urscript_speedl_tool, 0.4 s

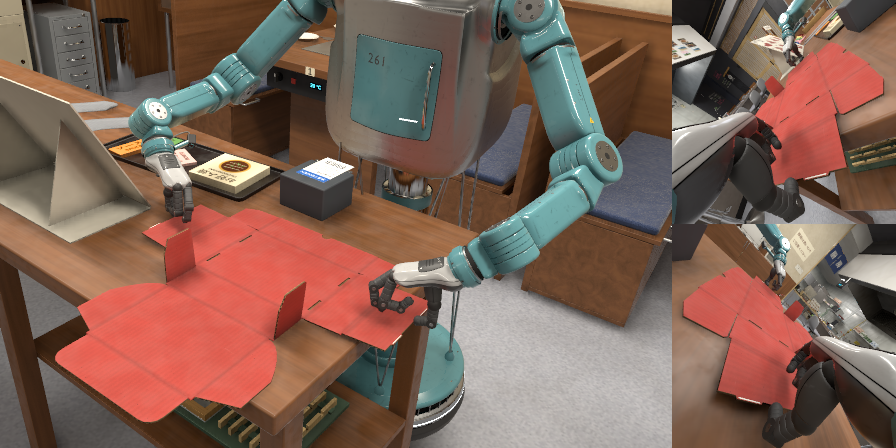R -273 617 1088, 7 97 -23, 50 -23 -83, 32, tips 14 13 108, 16 77 108, 6 43 74. L 139 617 807, -24 97 -2, 96 23 -16, 30, tips 14 -15 108, 16 -77 108, 6 -44 75. Base. Camera 630, 3 48 87, 100 -6 0

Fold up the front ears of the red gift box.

speedl(in_tool([0.018, 0.072, -0.078, -0.13, 0.00, 0.01]), a=5) # right
rq_move(186) # right
set_thumb([0.001, 0.004, -0.003]) # right
set_index([0.000, 0.000, 0.000]) # right
set_middle([0.000, 0.000, 0.000]) # right
speedl(in_tool([0.018, -0.072, -0.079, 0.14, 0.00, 0.00]), a=5) # left
rq_move(188) # left
set_thumb([0.002, -0.002, -0.002]) # left
set_index([0.000, 0.000, 0.000]) # left
set_middle([0.000, 0.000, 0.000]) # left
set_base([0.000, 0.000, 0.000])
